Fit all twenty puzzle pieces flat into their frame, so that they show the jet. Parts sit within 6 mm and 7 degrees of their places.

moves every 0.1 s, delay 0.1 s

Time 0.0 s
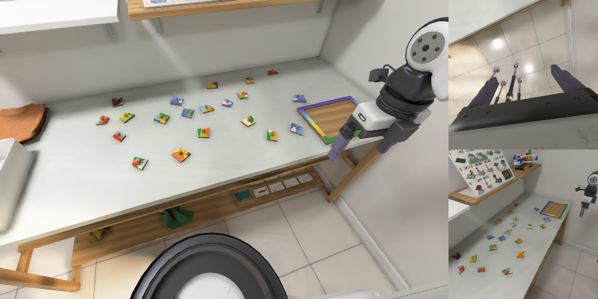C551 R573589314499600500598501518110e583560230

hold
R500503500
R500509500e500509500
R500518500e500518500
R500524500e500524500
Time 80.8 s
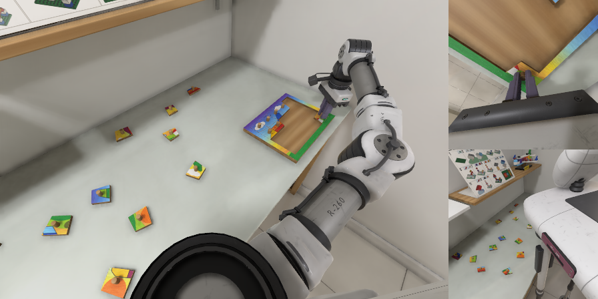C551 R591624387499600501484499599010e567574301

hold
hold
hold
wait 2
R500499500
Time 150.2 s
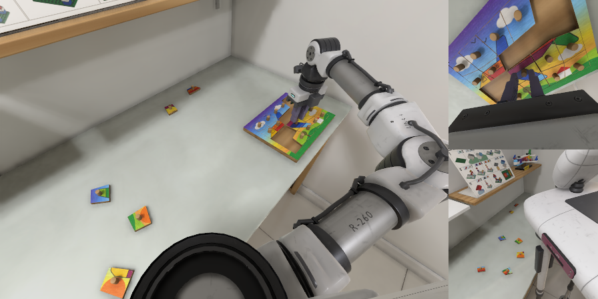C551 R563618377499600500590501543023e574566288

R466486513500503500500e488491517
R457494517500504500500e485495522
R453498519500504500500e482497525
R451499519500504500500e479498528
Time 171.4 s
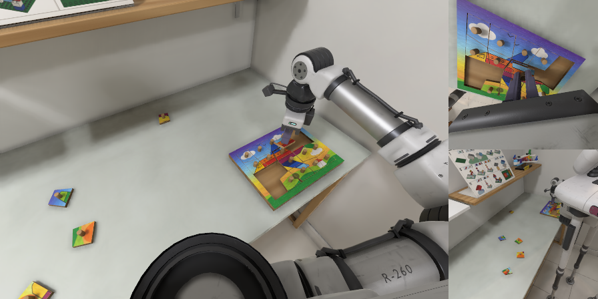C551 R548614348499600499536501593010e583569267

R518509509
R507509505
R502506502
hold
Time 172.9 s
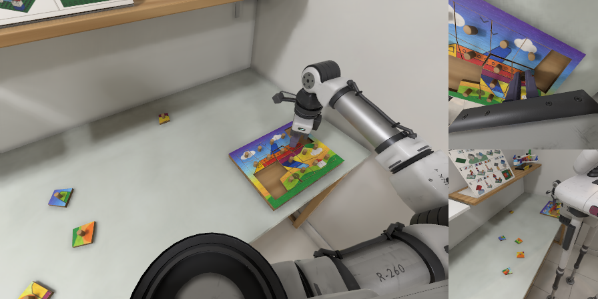C551 R555622351499600499535501594010e583574267

hold
hold
hold
R500501500500500500512
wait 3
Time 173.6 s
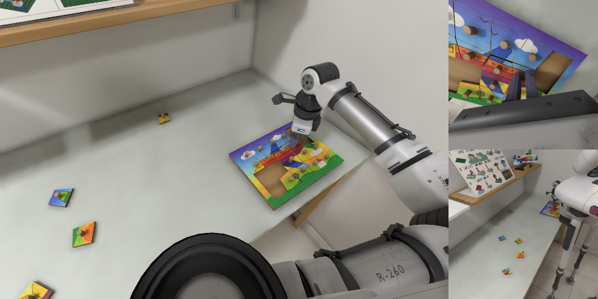C551 R555623351499600500535501594010e584575267

hold
hold
R500496500
R499489500
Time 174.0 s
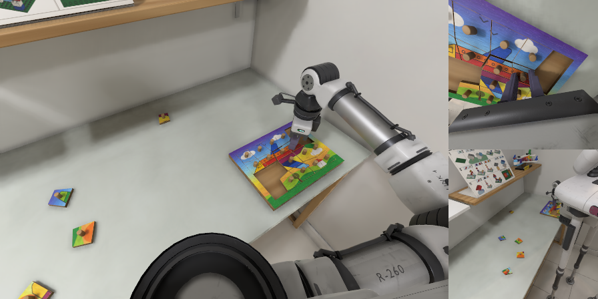C551 R555623350499600499535501594022e584575267

R495483499e499487501
R488479497
R476481493
R463487489500501500500
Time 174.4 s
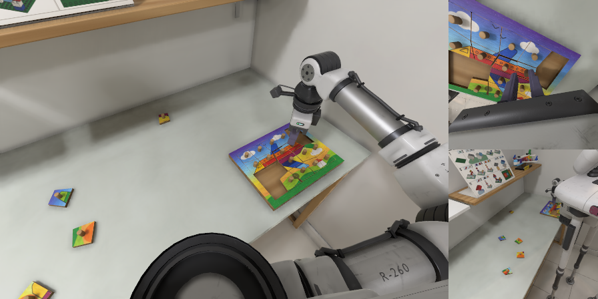C551 R551616349499600500535501594022e583571267

R454493487e497494509
R450498485e496492511
R449500483
R448500482500501500500
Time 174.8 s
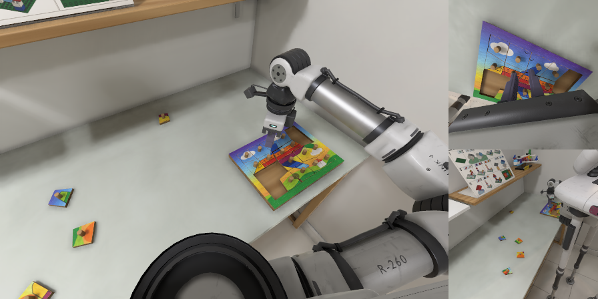C551 R531613343500600499536501593022e582568271

R448500482e493494519
R449500481e491493522
R450500480e489491524
R450500479500500501500e487492526
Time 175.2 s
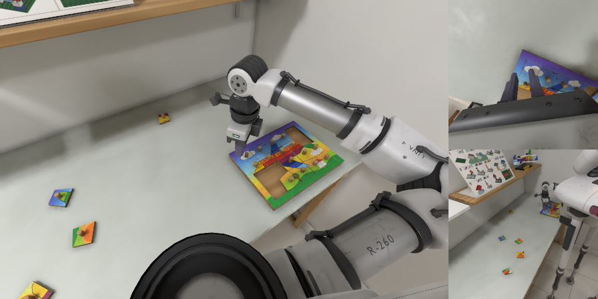C551 R509613335500600500537500593022e579565279

R450500479500501501500e483490529
R450500478
R450500477
R451500476e474488534
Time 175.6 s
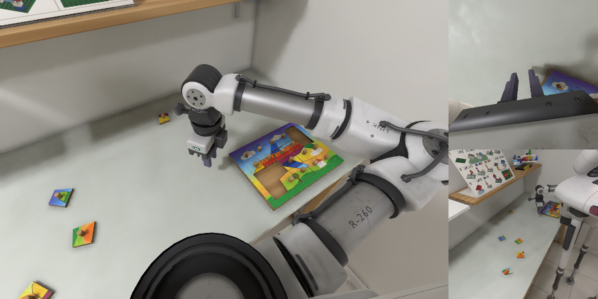C551 R487613326500600500537500593022e572561292

R452500474e469485534
R452500474500501500500e463486536
R452500473e461486535
R453500472500501501500e456486532
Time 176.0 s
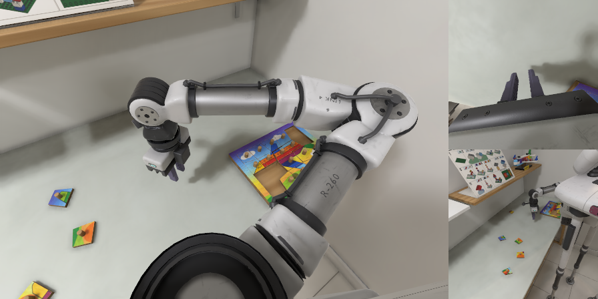C551 R466613315501600500538500592022e558555307

R454500471e452487530
R454500471e448485527
R454500470e444491526
R455500469e441505527
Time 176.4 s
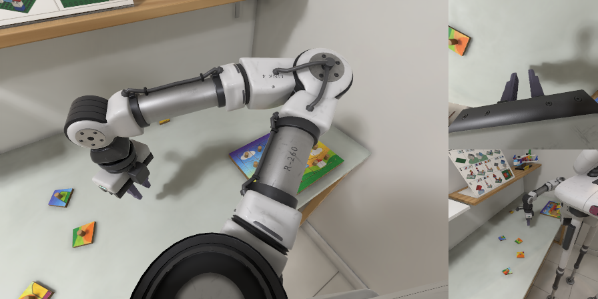C551 R446613303501600500539500592022e536548321

R456500468499501501500e439505521
R456500468e439497513
R457500467e438496508
R458500466500501500500e436509508
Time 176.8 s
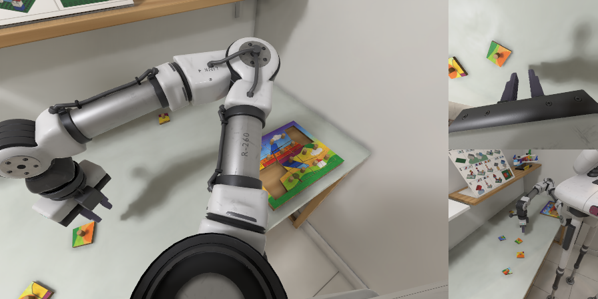C551 R427613289500600499540500592022e510548329

R459500465e436510503
R459500464e439502495
R459500464e442495489
R460500463e444496485
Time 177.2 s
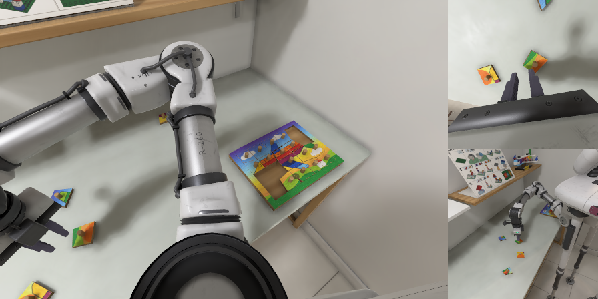C551 R409613274501600500541500591022e482549330

R461500463500501501500e446497481
R462500462e449498478
R462500461e451499475
R463500461499500500500e453500472
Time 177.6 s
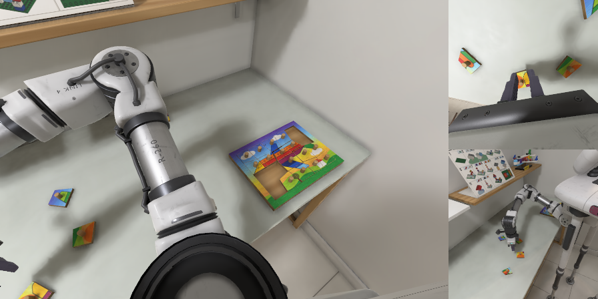C551 R392613258501600500542500591022e458548322

R464500461
R465501461
R470504465
R477508471
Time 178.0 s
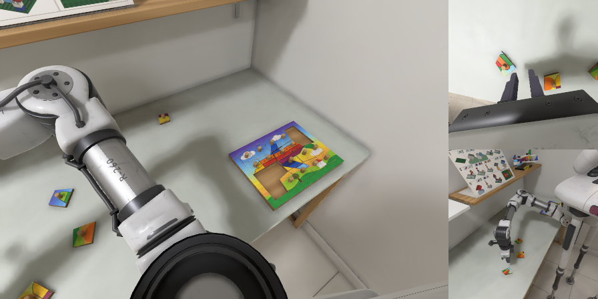C551 R377614241501600499542500591022e438549309

R484511481500501501500e483504483
R492511491
R497507497
hold
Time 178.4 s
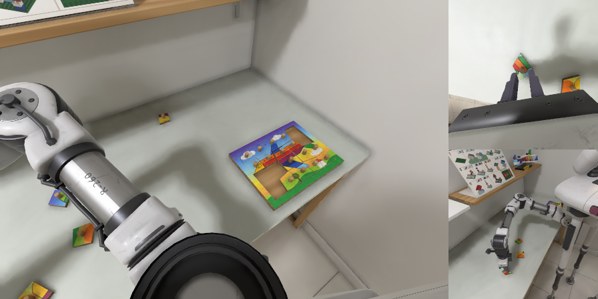C551 R371618234501600500543500590022e430551301

hold
hold
R500503500
R500507500
R500512500
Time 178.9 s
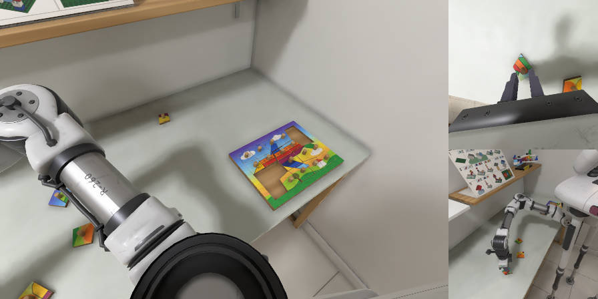C551 R371619234501600500543500590022e429552301

R500514500
R500512500
R500508500500500500477
R500505500
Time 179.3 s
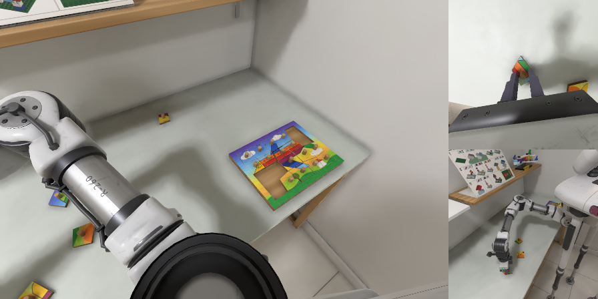C551 R371624234501600499543500590022e429555301

hold
R500501500
hold
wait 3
R500493500
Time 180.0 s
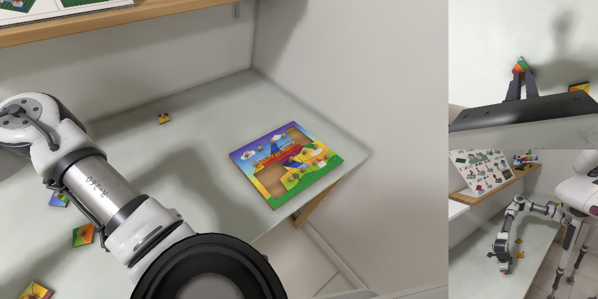C551 R371625234501600499543500591011e428556301

R501486501e503491500
R504479505500499500500e508485503
R509476511e513485508
R518479521500498500500
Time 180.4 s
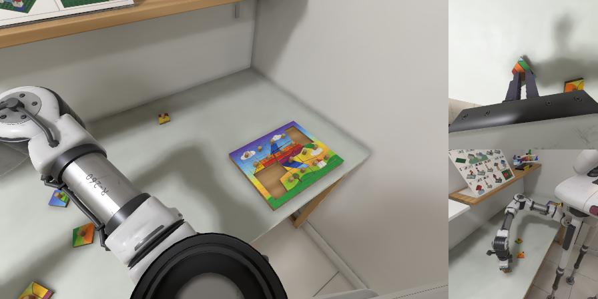C551 R372620235500600499542500591011e430552302

R526485529500497499500
R532493536500497499500
R536498539500497500500e543497532
R538500540500496500500e547498531
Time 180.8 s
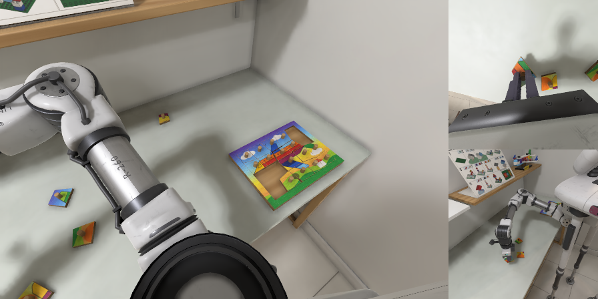C551 R382613246501600499539500592011e442549312

R538500539500496499500e548500528
R538500539500496499500e550502525
R539500539501495500500e553504522
R540500538501496500500e556505519
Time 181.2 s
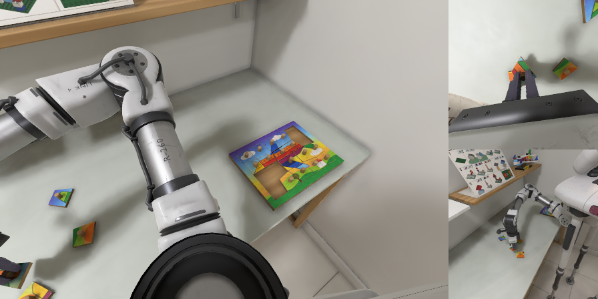C551 R399613263500600499533501594011e464549325

R541500537500496499500e558506515
R541500536500496499500e559507511
R541501536500496499500e560509507
R542500535500496499500e562509502
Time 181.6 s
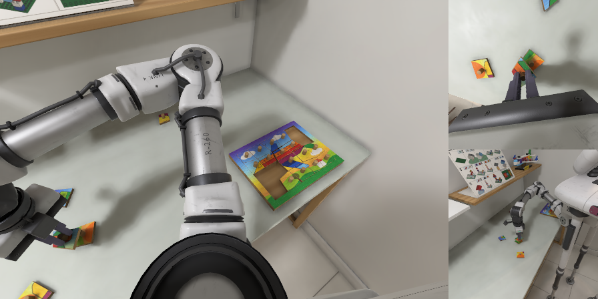C551 R416613279500600499527501596011e489552332

R543500535500496500500
R543500534501496500500
R544500533501496499500
R545500532501496499500
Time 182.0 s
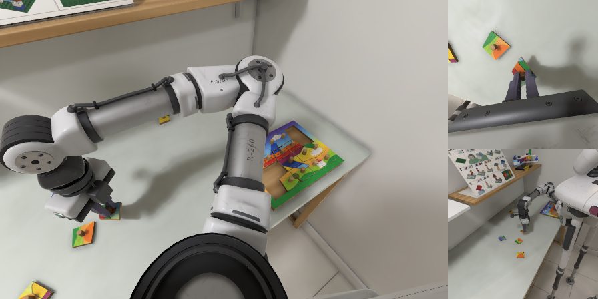C551 R435613294499600499521501598011e517557331

R545500532500496499500e559513478
R545500532500496499500
R546500531500496499500
R547500529501496500500
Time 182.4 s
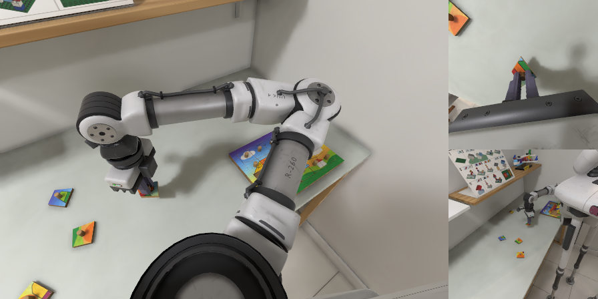C551 R454613308500600499515501599011e542564322

R547500529501496500500e545511464
R547500528500496499500e541494460
R548500527500496499500e535494460
R548500527500496499500e530505464
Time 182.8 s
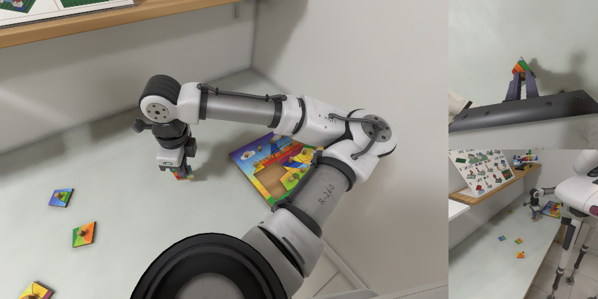C551 R475613320500600499509501600011e562568306

R549500526500496500500e525507465
R549500525500496500500e521493464
R549500524501495499500e519490465
R550500523501495499500e515499470
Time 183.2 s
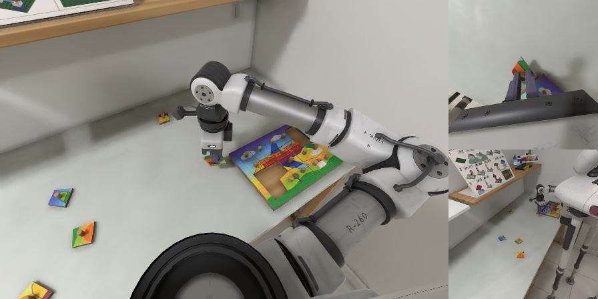C551 R496613331499600499503501600011e574568290

R550500522500496500500e512509476
R550500522500496500500e510509479
R551500521500496499500e508504481
R551500520500496499500e507494480
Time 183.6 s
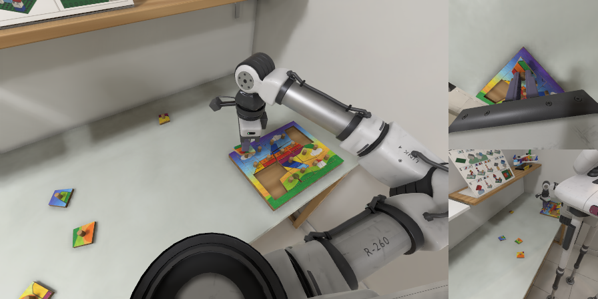C551 R517613341499600499496501600011e580570278

R551500520501496499500e504485483
R552500519501496499500e503491487
R552500518500496500500e503501491
R551500517500497500500e502504495
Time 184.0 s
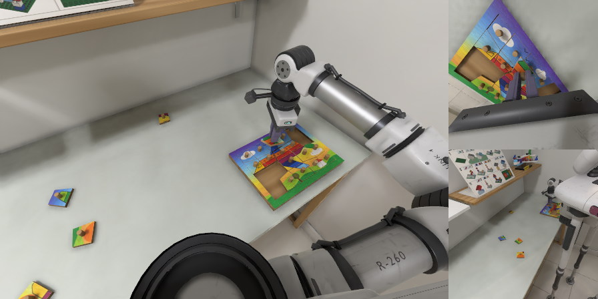C551 R540613349499600500490500599011e582567271

R548501516e501503498
R540505513500499499500e500502501
R531508510
R518510506
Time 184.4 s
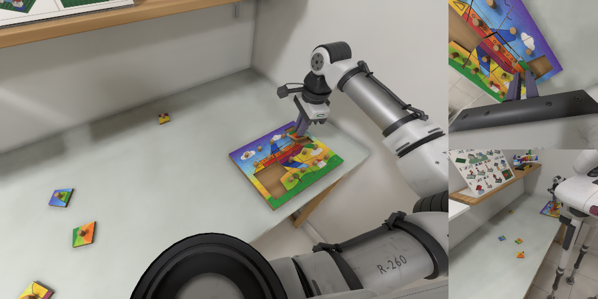C551 R560614356499600500487500599011e582568270

R508509503
R502505501
R500502500
hold
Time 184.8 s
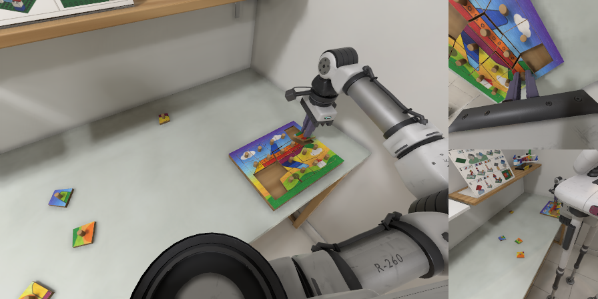C551 R565617357500600500487500599011e582570271

R500500500
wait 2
R500504500
R500509500500500501500
R500511500
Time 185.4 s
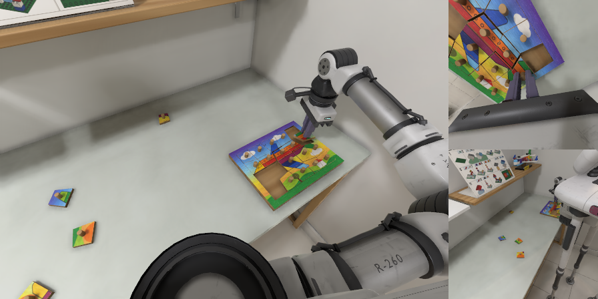C551 R565618357500600500487500599011e582571271

R500510500
R500507499
R501504498
R501503499
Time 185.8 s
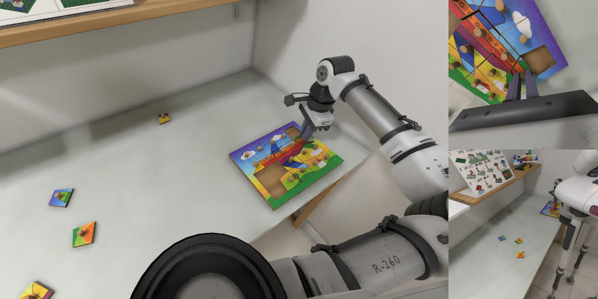C551 R565622357499600500487500599011e583574270

R501502499
hold
hold
hold
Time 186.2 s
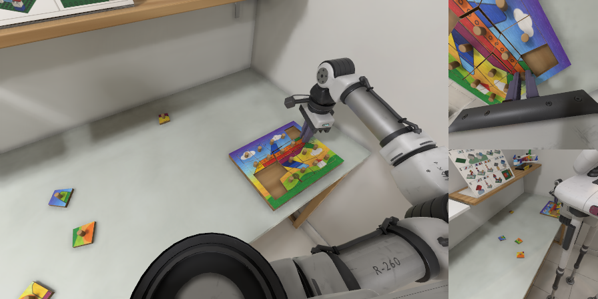C551 R566623357499600500487500599011e583574270

R500500500500500500512
hold
hold
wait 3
R500497500
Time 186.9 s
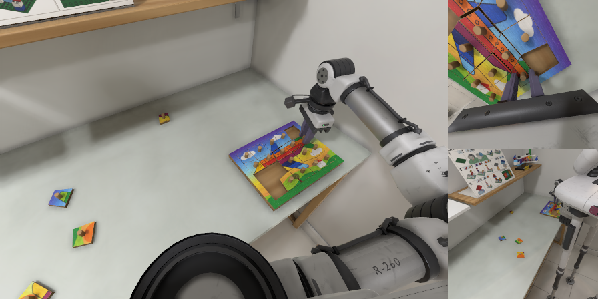C551 R566623357499600500487500599023e583574270

R499490500e499491502
R495483499
R488479497
R477481493
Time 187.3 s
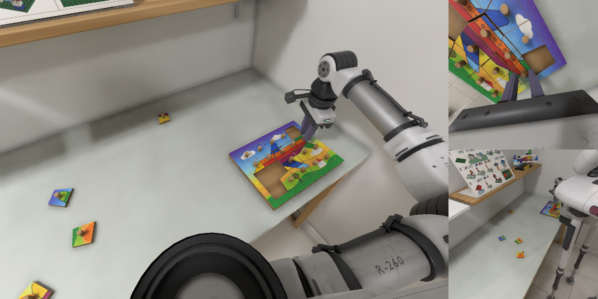C551 R564618356499600500487500599023e583571270

R464487490e499492501
R455493488e499492501
R450497486500501500500e498495505
R448500486e497498509
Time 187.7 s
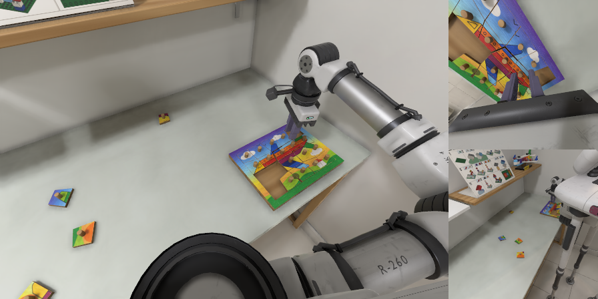C551 R548613352499600500487500599023e582568270

R448500486e496498512
R448500485e494495515
R448500485e492495519
R448500486e491494521
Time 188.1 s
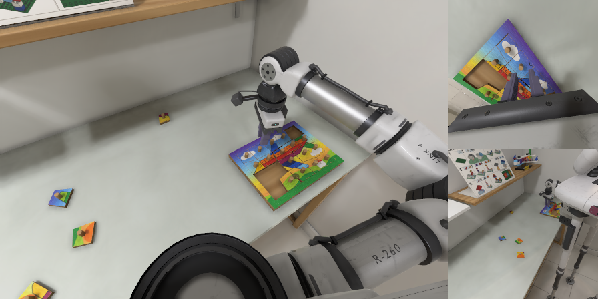C551 R526613346500600500488500599023e580566275

R448500486e489494524
R448500485500501500500e487495527
R448500485e485494529
R448500486e482493531
